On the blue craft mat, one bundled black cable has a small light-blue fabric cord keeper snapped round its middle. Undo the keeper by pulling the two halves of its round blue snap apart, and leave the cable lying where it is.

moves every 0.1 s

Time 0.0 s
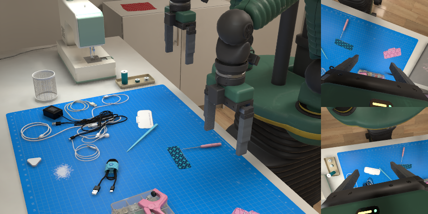C528 R515612548500600500549500413110e571535601 L537625446500600500549500413110e596541495

R501499501 L501498501
B501500506
B504502520
L500499500 B508504537
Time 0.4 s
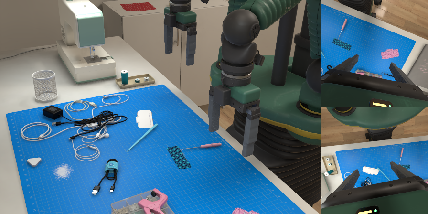C528 R515612546500600500551500414110e570535600 L540625444500600500551500414110e597541494

B511505551
B512506559
B512506560
B510505553
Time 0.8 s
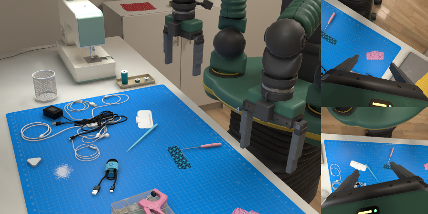C528 R516612522500600500566500425110e562535588 L560625427500600501566500425110e606541488

B507503539
B504502521
hold
hold
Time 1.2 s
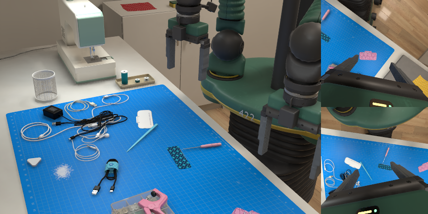C528 R518612516500600500570500429110e559535583 L567625423500600501570501429110e611541486

hold
hold
hold
R500499500500500500460 L499499501500500501460
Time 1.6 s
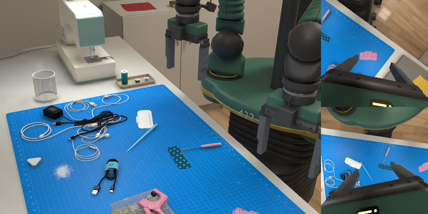C528 R518612516500600500570500429110e559535583 L567625424500600501570500429110e611541486

R496501496500502500460 L492499505499503503460
R490503491500504500460 L484499509498506505460
R484506486500506500467 L475499513497510509460
R481507481500508500500 L468500516497513511460
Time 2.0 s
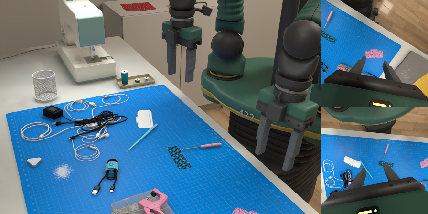C528 R513614512501600501565500424056e556535578 L559625427490600498562505422053e612540489

R480508479499509500500 L465500518496514512500
R479509479499509501500 L464500519496514513500
R478510480499509501500 L464500519496513513500
R479509481499509500500 L465500519497513513500
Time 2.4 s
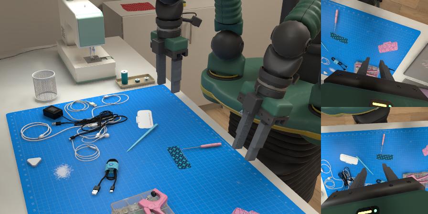C528 R504619503501600500555500416056e550537567 L544626435472596497544510411034e613539493

R479509480499509500500 L465501518497514513500
R479510480500509501500 L465501518496514513500
R479511480500509501500 L465502519496514513500
R480511481499508501500 L466502519496514513500
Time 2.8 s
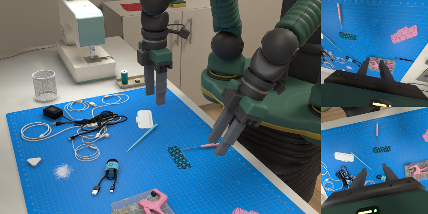C528 R495624495501600501543500410056e543541556 L529628443455589500523511403034e613538493

R480512481499508500500 L466503519497513513500
R479512482499509500500 L466503519497513514500
R479513482499509501500 L465504519497514514500
R480513482499509501500 L466506519496514513500
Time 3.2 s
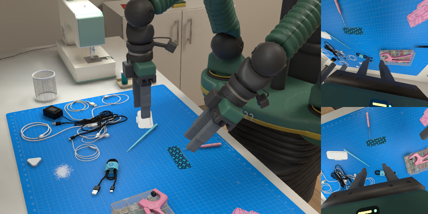C528 R486629487500600500531500405056e536547547 L515630451440580506502509400034e612540490

R480514482500509500500 L467507519496514513500
R480515483500509500500 L467507518496514513500
R480517484499509501500 L467509518497514513500
R481518485499508501500 L468511518497514513500
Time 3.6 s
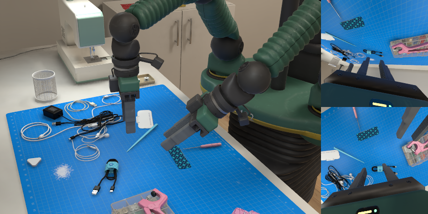C528 R477637480501600500519500402056e530555538 L501634458429569516481503402034e608544481

R482519486499508501500 L470513517497514514500
R483520488500509500500 L471514516496513514500
R486520490500508500500 L474515514497512512500
R488519494499507500500 L479515512497511511500
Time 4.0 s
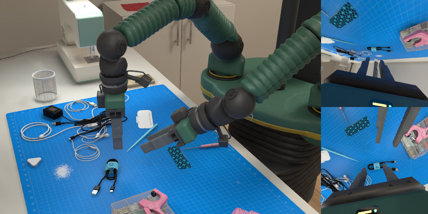C528 R470646475501600501507501400056e523564532 L489641465422557527464493407034e604554466

R491516497499506501500 L484513509498509509500
R494513499499505501500 L489511506498507507500
R498507500 L494506504499504505500
hold
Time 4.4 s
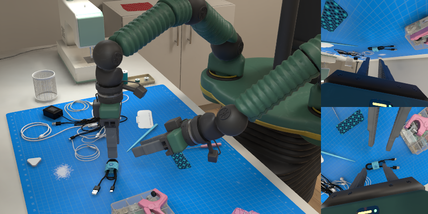C528 R468651474500600500501500400056e521568530 L485645467420550532457488411034e602564456

R501498501
hold
hold
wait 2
R501497502 L501498502
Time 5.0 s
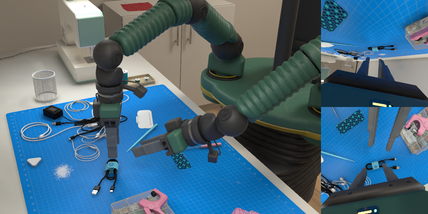C528 R468651474500600500502500400056e522567530 L485645467419550532457488411034e602564456

hold
L501498501
hold
hold
R499504500500500500466
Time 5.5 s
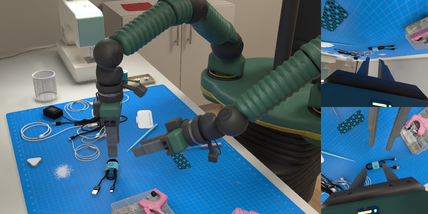C528 R468650474500600499502499400056e522567530 L485645467419550532457488411034e603564456

R497510499
R496515499500499500500
R496517499
R497516499500499500500
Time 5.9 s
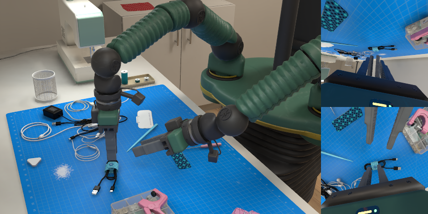C528 R467655474500600500502500400022e520571529 L485645467419550532457488411034e603564456

R499513500
R500510501
R501508501
R501507501
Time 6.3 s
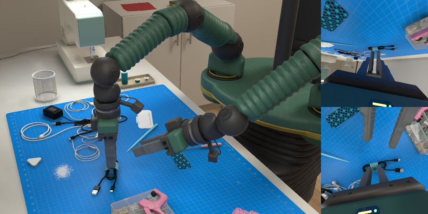C528 R466662473500600500503500400022e519573528 L485645467419550532457488411034e603564456

R501507501
R501507501
R500507500
R500504500
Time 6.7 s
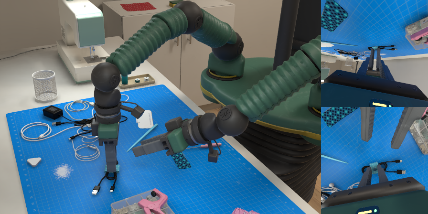C528 R466665473500600500503500400022e518574527 L485645467419550532457488411034e603564456

hold
hold
hold
R500503501
R500504501500500500490
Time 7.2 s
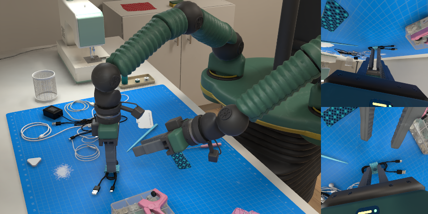C528 R466665473500600500503500400022e518574527 L485645467419550532457488411034e603564456

R501503501500500500490
R501503501500500500490
R500504501500500500494
R500504501501500499494
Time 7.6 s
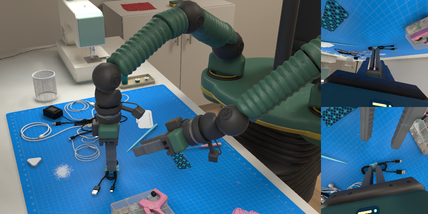C528 R466665473499600499503499400011e519574527 L485645467419550532457488411034e602564456

R500503501501500499494
hold
hold
hold
R501501500496500495500 L498502501
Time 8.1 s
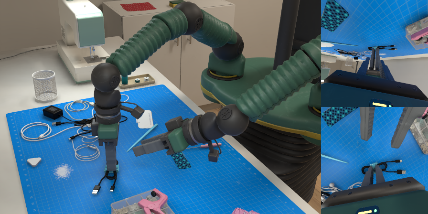C528 R466665474500600500503500400011e518574527 L485645467419550532457488411034e602564456

R501498499493500490500 L495507501
R501496499490500487500 L491512502
R501494498489500486500 L489515502
R502491498489500485500 L489515503
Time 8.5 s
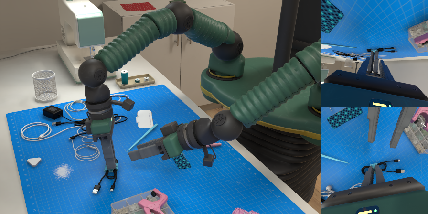C528 R466664474513599491502491400011e511576532 L483648468420550532457488411034e600569454

R502490497489500485500 L489515503500499500500
R503490496488500485500 L488515503
R504491496488500485500 L488514503e485514499
R504491497489500486500 L488513503e485513500
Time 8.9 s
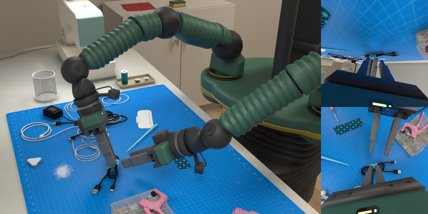C528 R466661474535590476498475403011e503581538 L477656469419550532457488410034e595575452

R504492497491500489500 L487511504
R504494497494500494500 L489509504
R503496497 L491506503
L492504503
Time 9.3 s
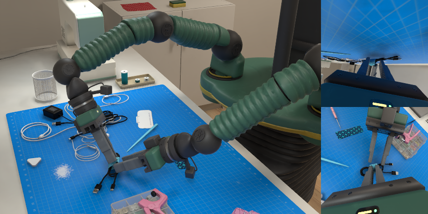C528 R467659474544584469496468406011e499584540 L471661471419550532457488410034e590580452

L493504503
L493504503
L494503502
hold
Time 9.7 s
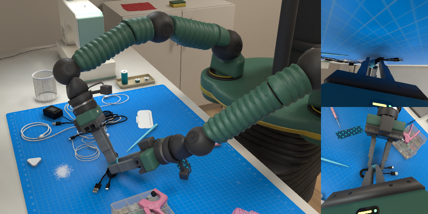C528 R467659474544584469496468406011e499584540 L468663472419550532457488410034e587582452

hold
hold
hold
hold
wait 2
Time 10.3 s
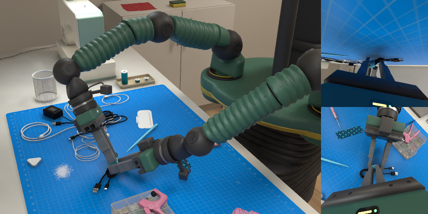C528 R467659474544584469496467406011e499584540 L468663472419550532458488410034e587583452

hold
hold
L499498502
L498498504500500500483
L498498503
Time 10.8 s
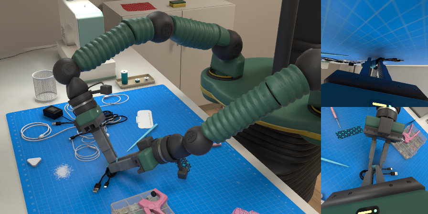C528 R467659474544584469496467406011e499584540 L467663473419550532457488410019e586583453

R502498497
L500498500500499500497
hold
hold
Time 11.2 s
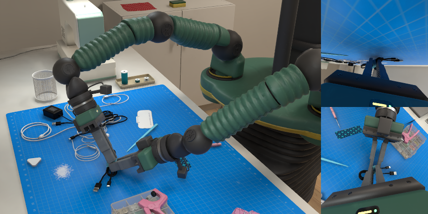C528 R467659473544584469495467406011e499584540 L467663473419551531458488410015e586583453

L501497501
L499495502
L498493503
L498493503
